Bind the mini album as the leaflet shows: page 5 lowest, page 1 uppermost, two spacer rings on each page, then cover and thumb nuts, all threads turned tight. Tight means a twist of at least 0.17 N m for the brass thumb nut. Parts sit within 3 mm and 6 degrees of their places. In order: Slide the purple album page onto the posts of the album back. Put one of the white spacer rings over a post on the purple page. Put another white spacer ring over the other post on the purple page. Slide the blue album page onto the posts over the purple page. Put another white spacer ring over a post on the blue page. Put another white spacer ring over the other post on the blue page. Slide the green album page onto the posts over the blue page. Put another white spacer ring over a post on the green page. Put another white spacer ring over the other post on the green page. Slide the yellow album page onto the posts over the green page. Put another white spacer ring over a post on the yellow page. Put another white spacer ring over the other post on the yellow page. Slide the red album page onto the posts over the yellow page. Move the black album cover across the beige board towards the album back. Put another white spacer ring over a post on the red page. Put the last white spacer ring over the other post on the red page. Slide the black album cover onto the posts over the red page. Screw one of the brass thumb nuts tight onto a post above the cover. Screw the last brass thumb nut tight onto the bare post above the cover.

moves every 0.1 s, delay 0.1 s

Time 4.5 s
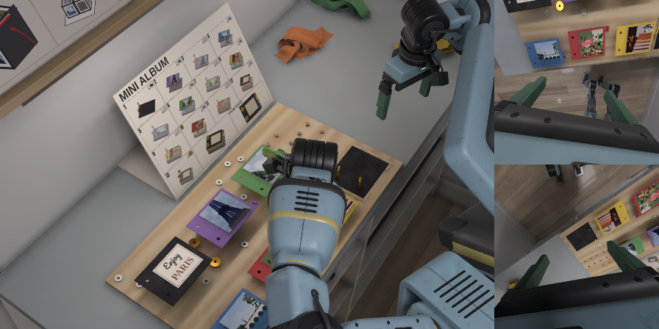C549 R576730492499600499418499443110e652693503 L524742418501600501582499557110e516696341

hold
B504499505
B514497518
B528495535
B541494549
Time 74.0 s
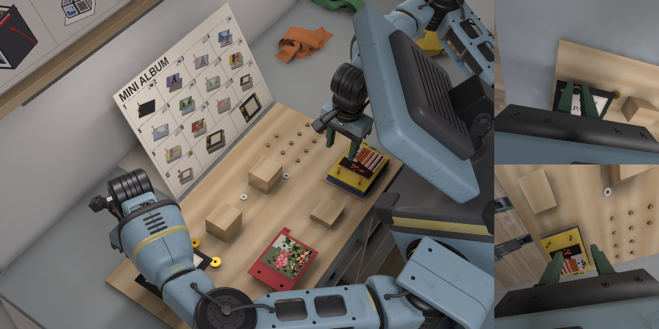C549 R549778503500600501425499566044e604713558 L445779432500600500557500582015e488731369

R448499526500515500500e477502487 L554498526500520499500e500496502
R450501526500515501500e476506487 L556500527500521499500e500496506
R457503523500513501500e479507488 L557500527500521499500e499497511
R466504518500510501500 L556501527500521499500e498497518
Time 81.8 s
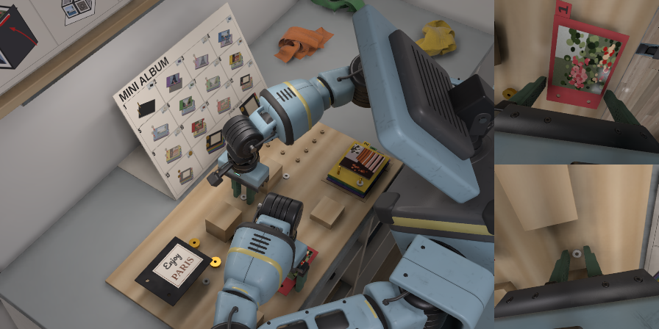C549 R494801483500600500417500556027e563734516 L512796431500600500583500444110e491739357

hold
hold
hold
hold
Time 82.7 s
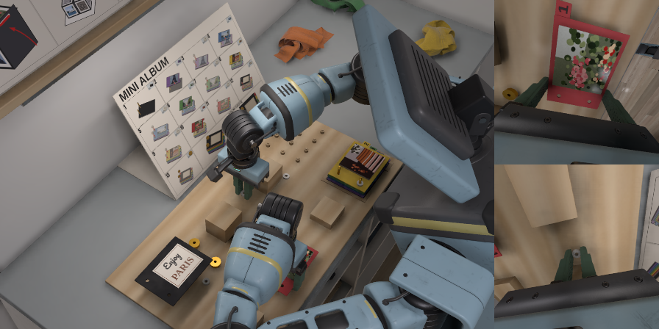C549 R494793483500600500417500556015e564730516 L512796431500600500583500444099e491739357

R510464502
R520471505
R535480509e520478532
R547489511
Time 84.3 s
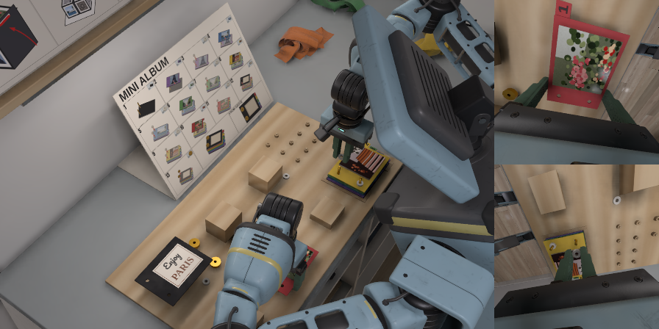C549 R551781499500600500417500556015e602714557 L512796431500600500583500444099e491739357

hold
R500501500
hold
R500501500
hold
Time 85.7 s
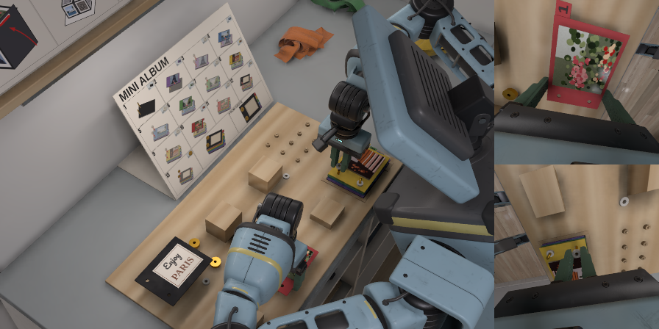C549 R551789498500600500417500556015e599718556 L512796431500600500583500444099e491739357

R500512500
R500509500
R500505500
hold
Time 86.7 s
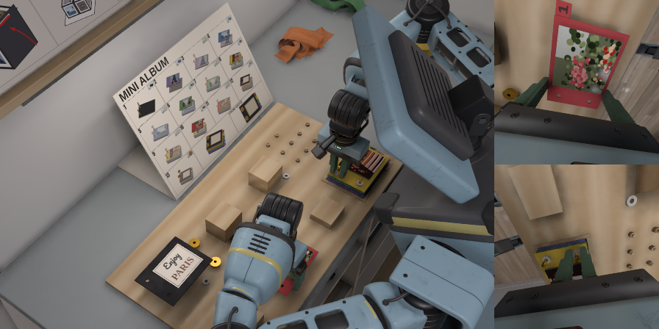C549 R551794498500600500417500556018e598721557 L512795431500600500583500444099e491738357

R500493500e501492499 L505470508e497483511
R500486501 L511463516e495479523
R500476502500501500500 L522467529
R499469506500502500500 L531478542
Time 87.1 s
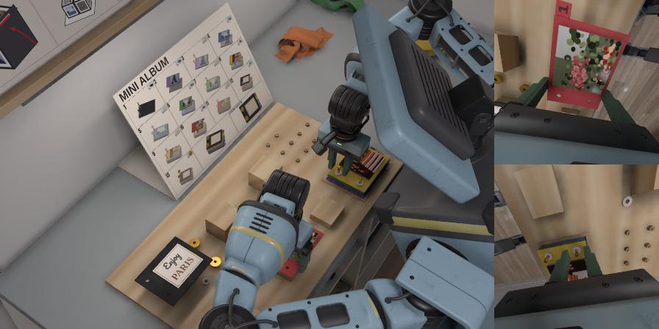C549 R551789498500600500418500557027e599718556 L516782436500600500583500444099e489732362

R496469519500504500500 L536489549500500500500
R493475533500508500500 L538496551e502490571
R491484544500511500500 L539500552501500500500e510489569
R490492549500512500500 L538500552
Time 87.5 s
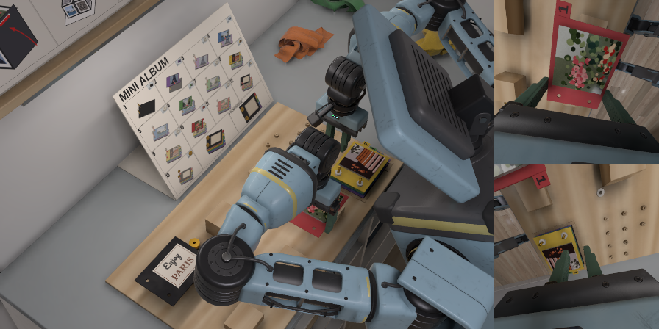C549 R548777508500600500423500564027e605713558 L531778458500600499583500444099e487727391

R490497552500512500500 L538500551501500501500
R489499553500513500500e515504507 L538500551
R489501552501513500500e511503505 L538501551
R490501549501512500500e506503503 L537502550
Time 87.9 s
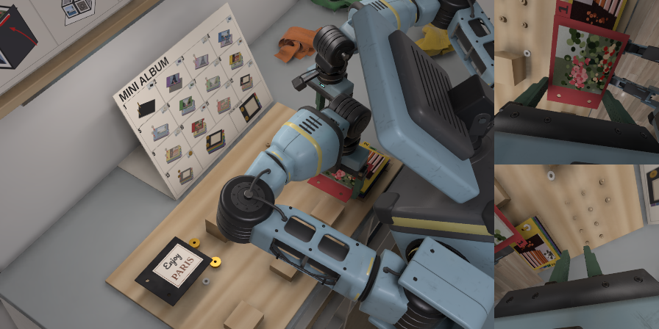C549 R543776531500600499437501578027e613716563 L548778481499600499583500444099e496724420

R492503540500509500500 L532503544
R494504530500507501500 L526504536
R496504518501505501500 L517503524
R497504509 L509503514
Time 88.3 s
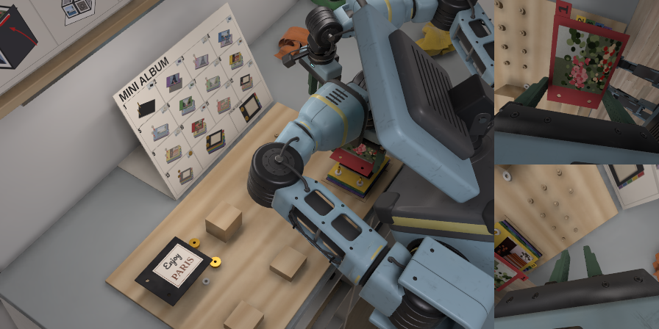C549 R539777548500600499448500585027e615718564 L561779499499600499583500444099e509725440

R498503504501501500500 L503503506
R499502502 L501503502
L500502501
R500501500
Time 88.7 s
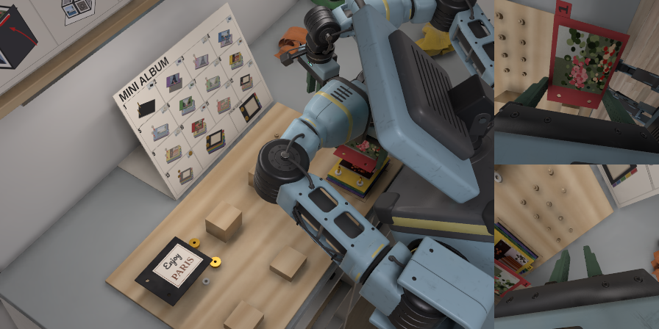C549 R538778549500600500449500586027e615718564 L562780501499600500583500444099e512726444

L500501500
hold
hold
L500500500
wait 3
L497505496e497498497
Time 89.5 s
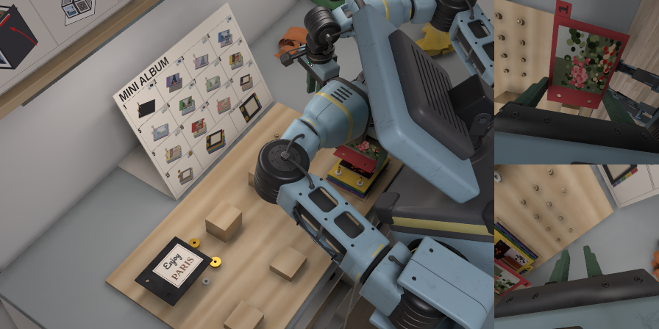C549 R538778549500600501449499586027e615719564 L562780502499600500583500444099e512726444

L495511492
L495515493
L497516496
L499514498
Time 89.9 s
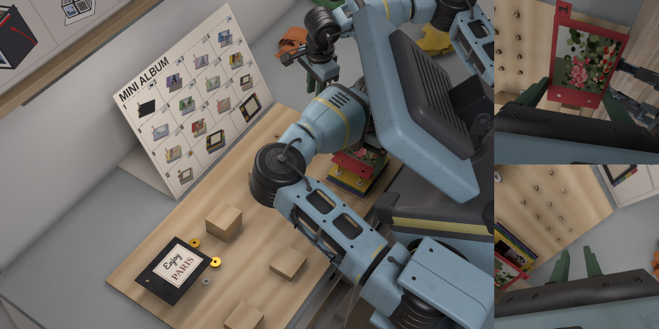C549 R538778549500600501449499586027e615719564 L561785499499600500583501444099e510727442

L500512499
L500512500
L501512500
L501509500
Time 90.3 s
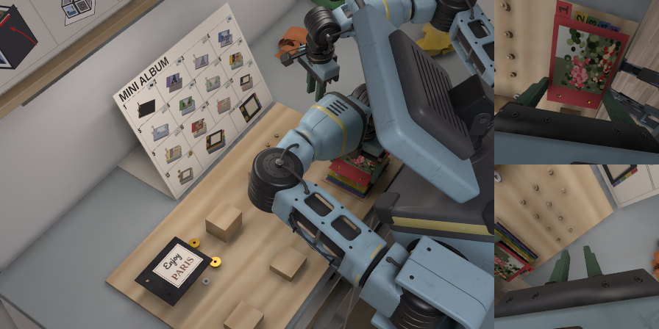C549 R538778549500600501449499586027e615719564 L560790499499600500583501444099e510731442

L500505500
L500504500
hold
hold
hold
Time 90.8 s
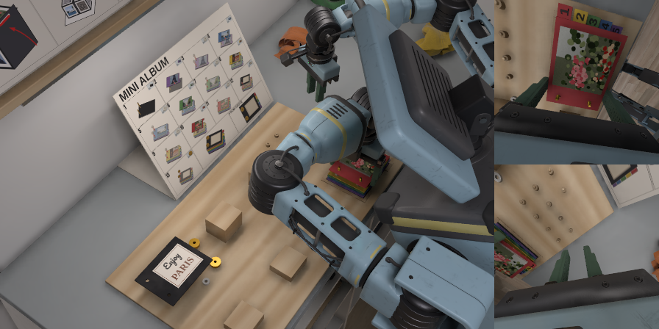C549 R538778549500600501449499586027e615719564 L560792499499600500583501444099e510732442

hold
L500501500
L499499500
L499500500
L500501500500500501500
L500502500
L500503500
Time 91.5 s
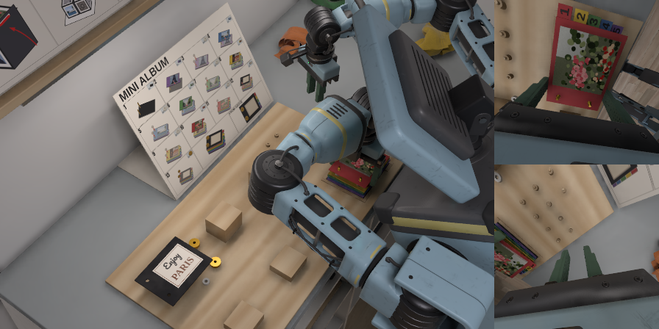C549 R538778549500600501449499586027e615719564 L560792499499600500583501444099e510732442

hold
L500501500
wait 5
L500501500500500500511
hold
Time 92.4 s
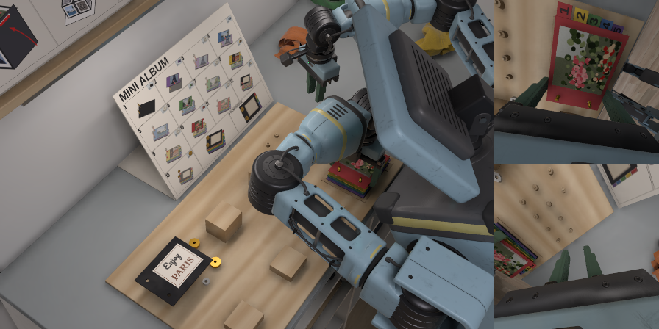C549 R538778549500600501449499586027e615719564 L560793499499600500583501444099e510732442

hold
hold
R499500498 L500495500
R498501494 L500487500
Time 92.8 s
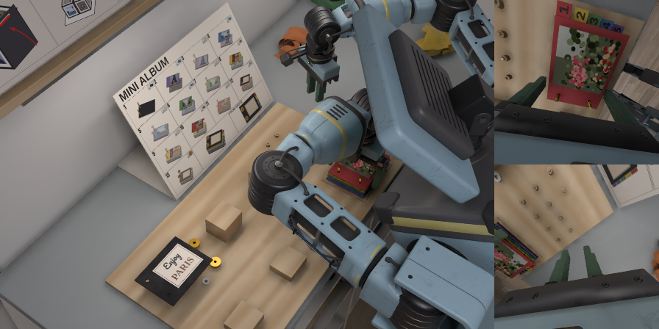C549 R538778549500600501449499586027e615719564 L560793499499600500583501444110e510732442

R497502489 L495479497
R495503483 L486472491
R492505475 L473473482e481482476
R489506468 L459481472
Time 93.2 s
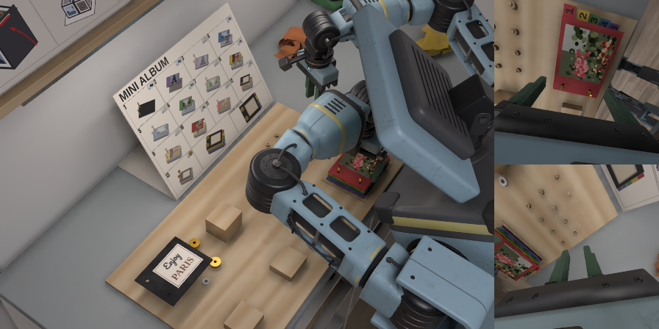C549 R537779545500600500449499586027e612719563 L558785497499600500583501444110e508728439

R488507464 L450490466
R487508462 L448496463
R487508461e475499487 L448499463499500500500
R488508461e474498485 L448500464
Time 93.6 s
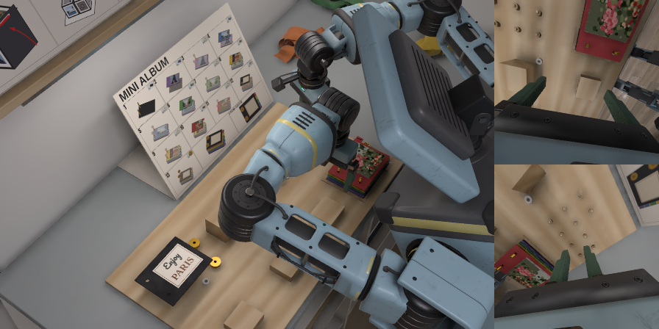C549 R532782529500600501449499586027e604719559 L538779482499600501583501444110e495726419

R488509462e475501485 L447500463499500500500
R488512464e476503485 L447500463
R490513470 L448500464
R493513477 L448500464499500500500e496503449
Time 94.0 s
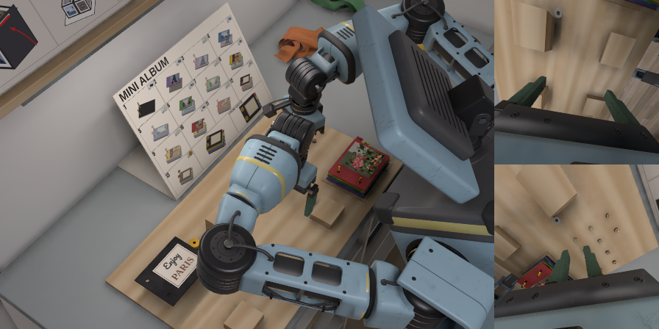C549 R527788510500600500449500586027e591719551 L512779463499600500583501444110e487729388

R495513484 L447500464e500502453
R497511491 L447500464e502503456
R498508496 L448501464500500500500e505506459
R499506498 L448500464e506504464
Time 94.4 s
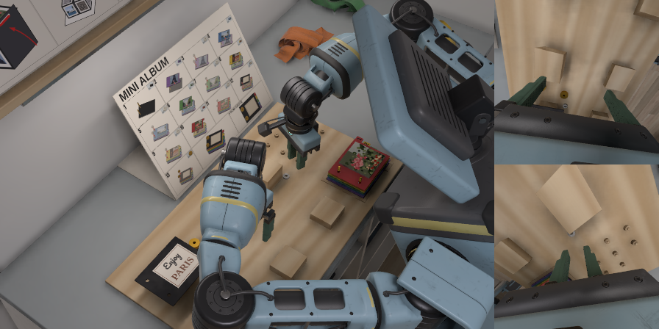C549 R526793504500600500449500586027e587722549 L489779447499600500583500444110e488730368

R499504499 L447499464499501500500
L448501463
L452502466499500500500
R500500500 L459503472
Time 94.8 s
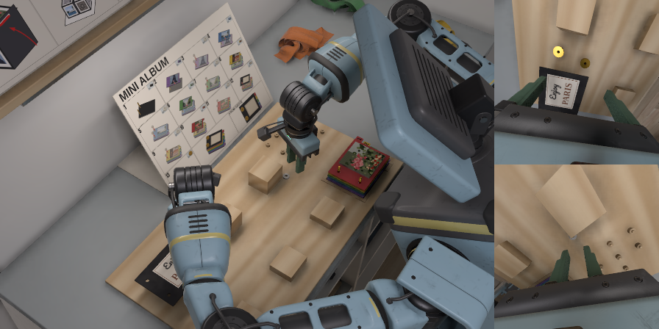C549 R525794504500600500449500586027e587722548 L469779432500600500582500443110e490732359

L469504479500500500500
L481504487
L490504494
L496503498
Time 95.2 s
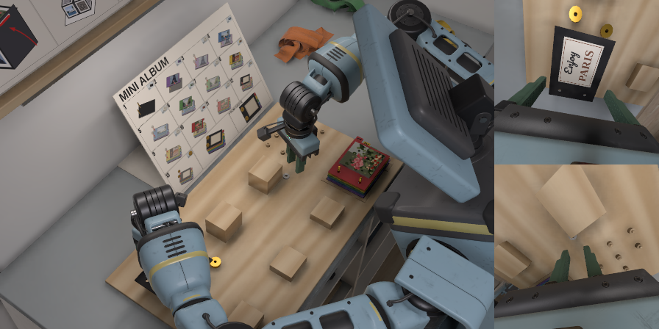C549 R525794504500600500449500586027e587722548 L455781422501600500582500443110e492733355

L499502500
L500501500
hold
L500500500
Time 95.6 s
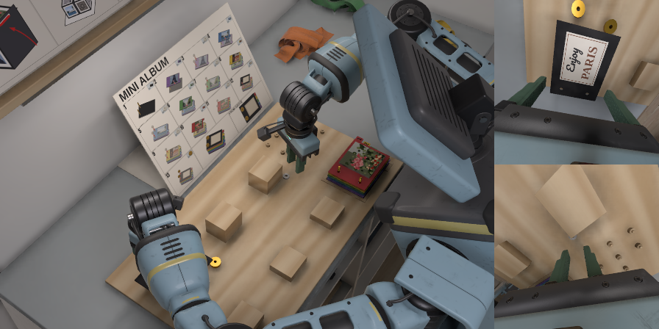C549 R525794504500600500449500586027e587722548 L454782421500600500582500443110e492734355

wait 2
R496501498500504500500 L500506500
R491503495500508500500 L500512500500499500500
R488507492500511500500 L500514499
R487509491500512500500 L499511500
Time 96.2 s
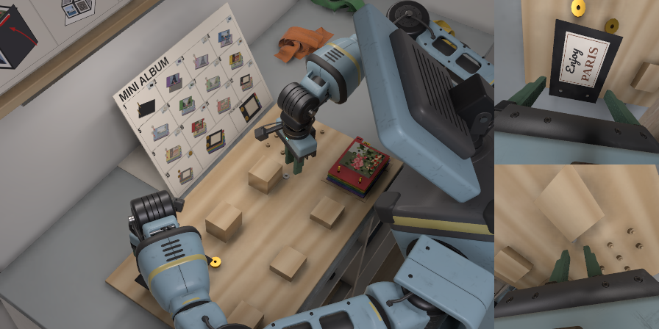C549 R523795503500600500454500589027e585723547 L454784421500600500583500444110e492735354

R492510494500508500500 L500507500e500498500
R497510498 L500504500500500500489
R499508500 L500501500
R500504500
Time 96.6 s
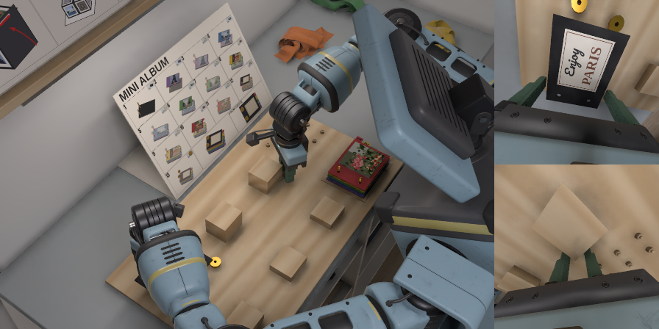C549 R520799500500600500465500594027e581725544 L454788421500600500583500444104e492735354

R500502500
hold
hold
R500500500500500500483
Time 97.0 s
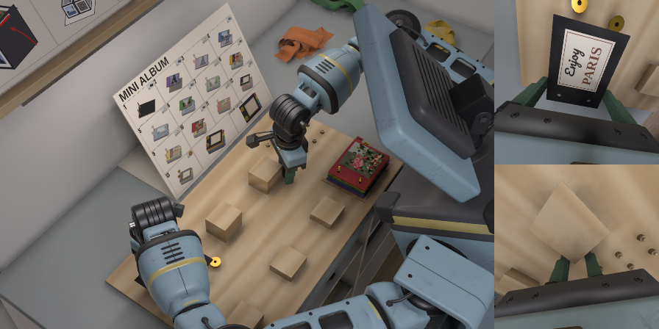C549 R520800500500600500465500594027e581726544 L454788421500600500583500444103e492735354

hold
hold
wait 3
R500496500 L502495501
R500492500 L505489503
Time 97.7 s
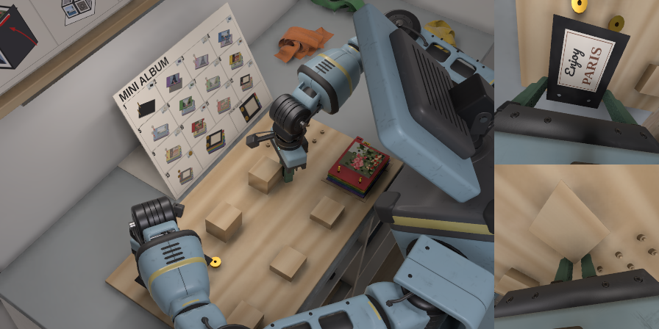C549 R520800500500600500465500594015e581726544 L454788421500600500583500444103e492735354

R500486500 L518487509
R500480500 L534490516
R500476500 L547494524
R500474500 L555497528e496495512
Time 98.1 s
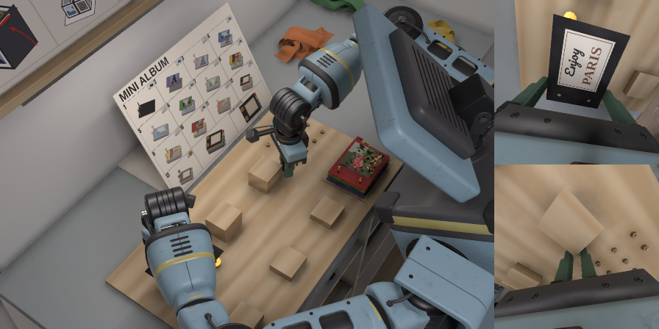C549 R520794500500600500465500594015e582723544 L462783425500600500583500444103e492734355

R499472501 L559499529
R499471502 L560499529501500500500
R495471504 L560500530
R491475507e499487494 L560500530e494495536
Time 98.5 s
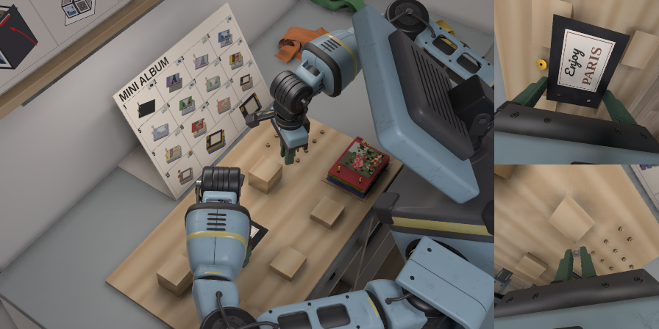C549 R519782500500600500465500594015e583717544 L487782438499600500583501444103e489732362

R486483510 L560500530500501499500e495491543
R482491512 L559500529
R482499512 L560502529
R484503512 L558505528501500499500e504498555
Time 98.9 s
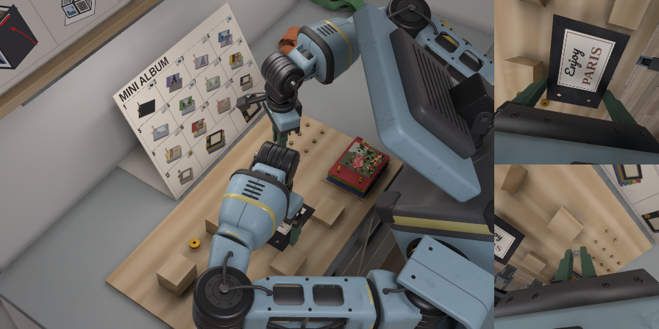C549 R514774504500600500465500594015e582714541 L513782452499600499583500444103e487730380

R488503509 L550510525e506501549
R493504505 L540516520e507505541
R496504503 L524516512
R498504501 L510514505
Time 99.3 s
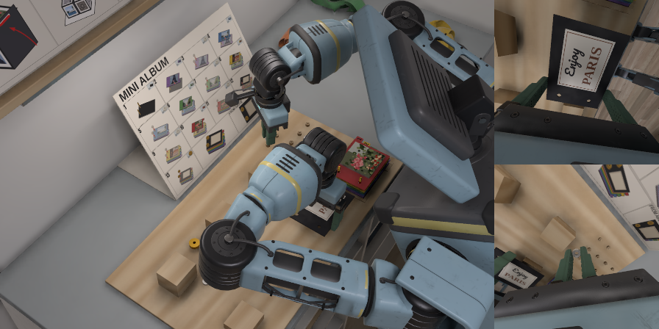C549 R508775508500600500465500594015e579717539 L535787463500600500583500444103e489730403

R499502500 L503510501
R499502500 L501505500
L500502500
hold
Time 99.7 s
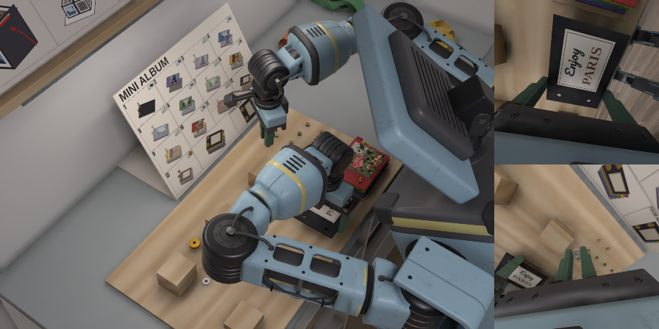C549 R507777509500600500465500594015e579717538 L538791465500600500583500444103e489733406

hold
hold
L500505500500500501500
L500509501499500501500
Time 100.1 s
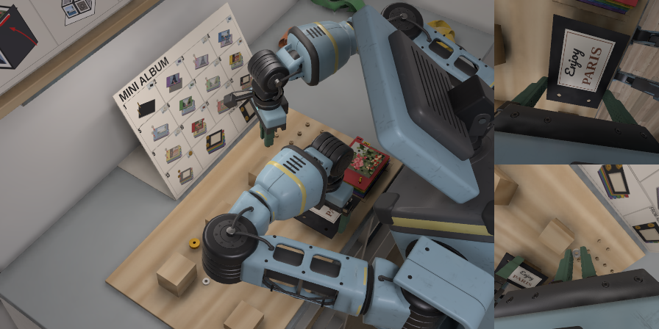C549 R507777509500600500465500594015e579718538 L538792465500600500583500444103e489733406

L501508501
L500505500500500500510
hold
L500501500
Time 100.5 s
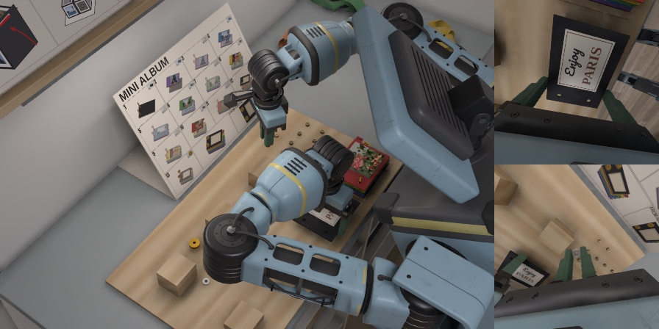C549 R507777509500600500465500594015e579717538 L538795465499600499583500444110e489735407

hold
hold
hold
R504500499500498500500 L499491500
R509500498500496500500 L497481498500501500460
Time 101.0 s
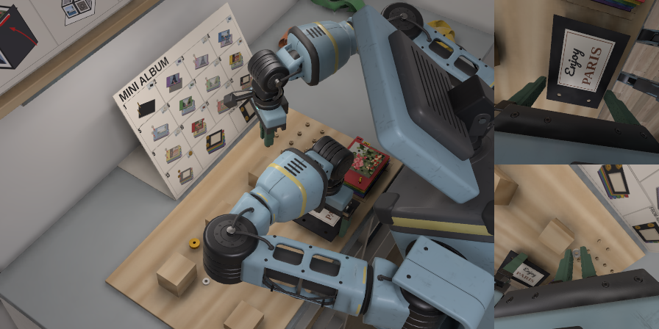C549 R508777508500600500465500594015e579717538 L538795465499600499583500444110e489735407

R517500496500494500500 L488474493500505501460
R523501494500491500500 L475473486499510500460
R530502492500488500500 L461480478499515500460
R536502490500485499500 L452489473500519500460e493498446
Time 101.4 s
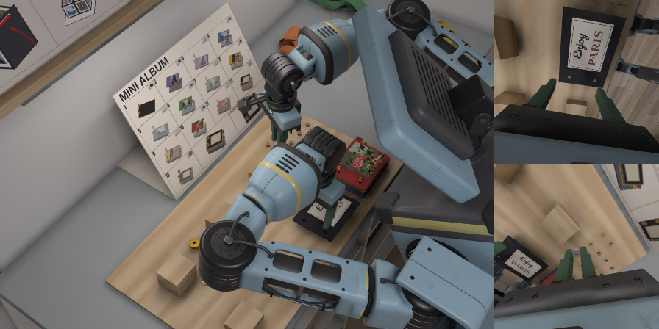C549 R516777507499600500454499589015e583716543 L530784460499600499576500435068e488730400

R539502490500484499500 L448496471500520500467e497502446
R540502490500484499500 L448499471499521500500e500505449
R540503490499484499500 L448500471499521499500e503507451
R539502490499484499500 L447500471499521500500e506504457
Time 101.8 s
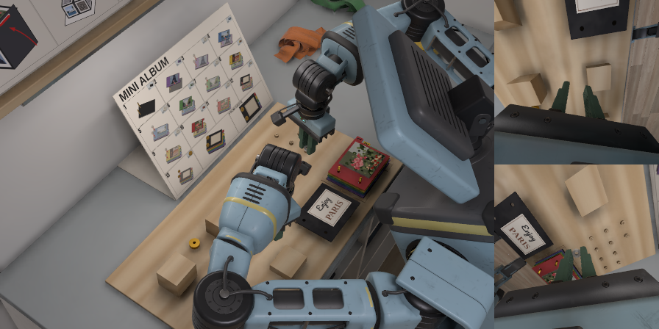C549 R533778503500600501434499575015e592715551 L508782447500600500552500415027e487731376

R535503491500486499500 L447501471499521500500
R529505493500489500500 L449501471499521500500
R521506495500492500500 L454503474499518500500
R514503496500494499500 L462503479500515500500
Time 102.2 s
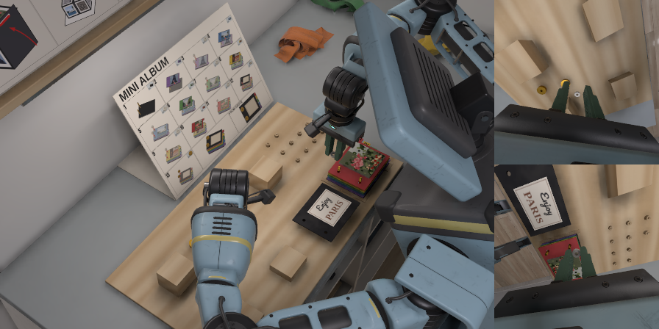C549 R548780500499600500421499561015e600714556 L485782434500600500524500403027e490733359

R509502497500496499500 L474504486500511500500
R505501499 L485505492500507501500
R502501500 L493504497
R501502500 L498503499500501500500
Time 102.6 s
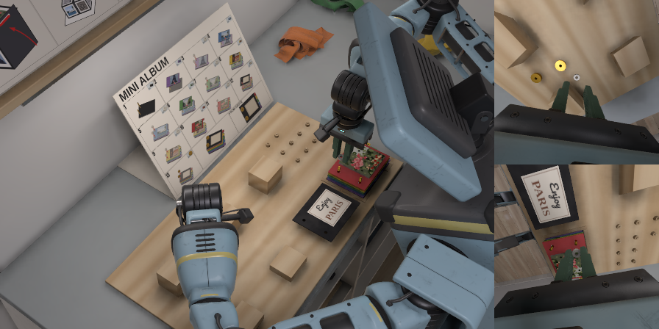C549 R551781499500600501418500557015e601715557 L475784428500600500510500401027e492735353

R500502500500499500500
hold
R500501500 L500500500
R500501500
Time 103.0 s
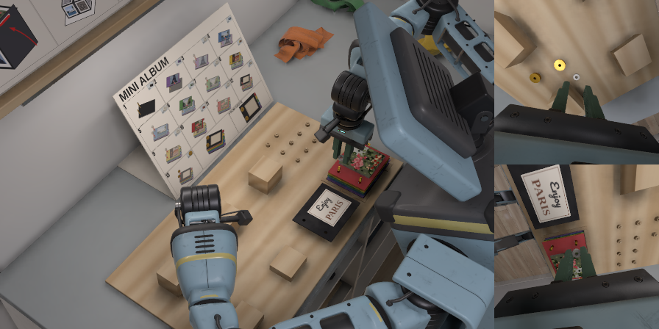C549 R551781499500600500417500556015e601715557 L475785428500600500510500400027e492735353

R500501500
hold
hold
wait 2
R498508498 L499508500
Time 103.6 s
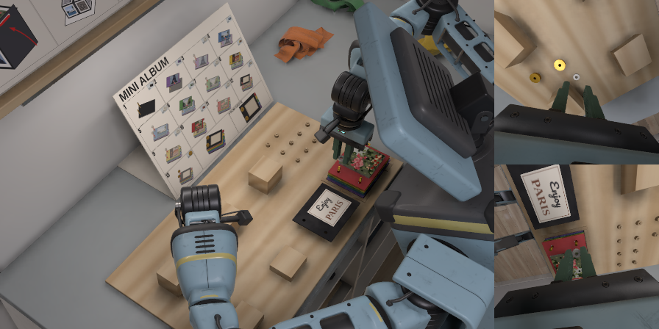C549 R552782499500600500417500556015e601715557 L475785428500600500510500400027e492735353

R497515497 L499516500
R498516498 L499525500
R500513500 L500529500
R501512500 L500523500
